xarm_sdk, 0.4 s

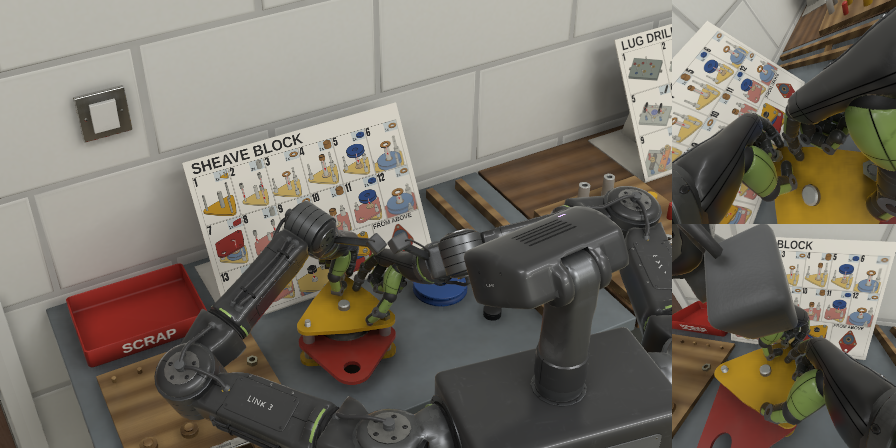R 433 130 95, 1 57 -82, 100 3 4, 48, tips 22 4 123, 15 90 124, 6 43 74, -10 40 66, -22 39 59. L 502 147 84, 0 0 -100, -82 57 0, 11, tips 17 -28 106, 17 -65 108, 6 -43 74, -10 -40 66, -21 -39 60. Base. Camera -752 471 1178, 78 -20 -60, -28 -96 -5
right.set_servo_cartesian([433.1, 130.4, 95.0, 177.5, -34.5, 93.4])
right.set_gripper_position(424)
right.move_thumb(22.0, 3.6, 123.5)
right.move_index(14.8, 89.7, 124.1)
right.move_middle(6.5, 43.3, 74.4)
right.move_ring(-9.9, 40.3, 66.1)
right.move_little(-21.7, 39.5, 59.4)
left.set_servo_cartesian([502.3, 146.9, 84.2, 180.0, 0.2, -124.5])
left.set_gripper_position(99)
left.move_thumb(17.4, -28.1, 106.3)
left.move_index(17.4, -65.4, 107.8)
left.move_middle(6.5, -43.3, 74.4)
left.move_ring(-9.9, -40.2, 65.7)
left.move_little(-21.4, -39.1, 59.8)
base.move(0.0, 0.0, 0.0)

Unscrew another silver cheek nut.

right.set_servo_cartesian([431.8, 130.3, 75.3, 180.5, -33.1, 91.5])
right.set_gripper_position(417)
right.move_thumb(15.8, 3.8, 123.4)
right.move_index(10.7, 88.0, 124.1)
right.move_middle(6.5, 43.5, 74.2)
right.move_ring(-9.9, 40.3, 66.5)
right.move_little(-21.5, 39.5, 59.5)
left.set_servo_cartesian([519.7, 166.2, 83.3, 179.9, 0.0, -124.5])
left.set_gripper_position(97)
left.move_thumb(17.2, -28.5, 106.7)
left.move_index(17.5, -65.4, 107.8)
left.move_middle(6.5, -43.3, 74.5)
left.move_ring(-9.9, -40.2, 65.8)
left.move_little(-20.9, -39.1, 59.2)
